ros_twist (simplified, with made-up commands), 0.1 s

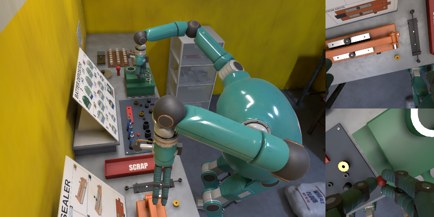R 574 -314 135, 0 -1 -100, -20 -98 1, 4, tips 0 -12 146, 12 11 147, -12 9 146. L 393 464 302, 0 0 -100, 0 -100 0, 126, tips 0 75 145, 12 -74 147, -12 -74 147. Base. Camera 397 858 862, 2 -78 -63, -99 -8 7

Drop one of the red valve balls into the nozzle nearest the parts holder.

right_twist: {linear: {x: -0.092, y: -0.132, z: 0.087}, angular: {x: 0.00, y: 0.00, z: 0.00}}
right_gripper: {position: 0.000}
right_thumb: {thumb_x: 0.000, thumb_y: 0.000, thumb_z: 0.000}
right_index: {index_x: 0.000, index_y: 0.000, index_z: 0.000}
right_middle: {middle_x: 0.000, middle_y: 0.000, middle_z: 0.000}
left_twist: {linear: {x: 0.000, y: 0.000, z: 0.000}, angular: {x: 0.00, y: 0.00, z: 0.00}}
left_gripper: {position: 0.126}
left_thumb: {thumb_x: 0.000, thumb_y: 0.000, thumb_z: 0.000}
left_index: {index_x: 0.000, index_y: 0.000, index_z: 0.000}
left_middle: {middle_x: 0.000, middle_y: 0.000, middle_z: 0.000}
cmd_vel: {linear: {x: 0.000, y: 0.000}, angular: {z: 0.00}}
